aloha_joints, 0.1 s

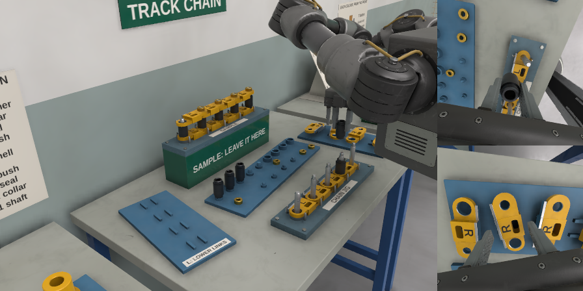R joints 94 17 -126 60 -61 20 9, 646 -269 67, 0 0 -100, -79 -62 0, 62. L joints 106 -8 -108 98 -68 13 126, 431 -49 175, 0 0 -100, -95 -32 0, 31. Torso joints 805. Base. Camera -391 876 667, 79 -45 -42, -51 -86 -4
[1.858, -0.148, -1.878, 1.713, -1.189, 0.234, 2.191, 0.28, 1.633, 0.302, -2.200, 1.042, -1.058, 0.344, 0.149, 0.57, 0.805, 0.000, 0.000, 0.000]

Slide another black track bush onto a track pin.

[1.852, -0.238, -1.865, 1.671, -1.183, 0.236, 2.244, 0.00, 1.634, 0.300, -2.199, 1.042, -1.060, 0.344, 0.150, 0.57, 0.805, 0.000, 0.000, 0.000]
